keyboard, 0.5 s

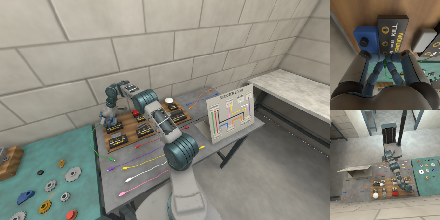R -398 638 556, -37 91 -18, -24 -28 -93, 16, tips 0 -15 156, 15 0 155, 0 19 157, -20 0 157. Base. Head -28 42. Camera 1554, 0 67 74, 100 0 0

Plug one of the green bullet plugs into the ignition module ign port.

> d10 w5 x3
